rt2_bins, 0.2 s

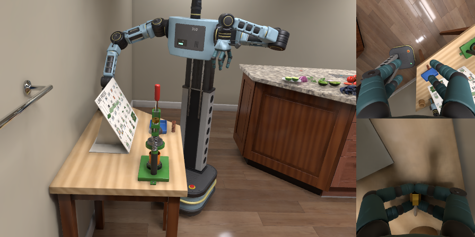R 389 -402 754, 0 0 -100, 10 -100 0, 0, tips 19 -8 107, 19 6 107, -19 9 109, -19 -10 109. L 303 278 1167, -1 0 -100, 98 -18 -1, 54, tips 18 35 131, 19 -35 131, -19 -36 131, -19 35 131. Base. Camera 1665 725 1455, -83 -41 -39, -46 88 6

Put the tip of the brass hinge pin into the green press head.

0 125 127 150 128 128 128 255 128 128 128 128 128 128 128 128 128 128 128 128 128 128 128 128 128 128 132 128 128 128 128 128 128 128 128 128 128 128 128 128 128 128
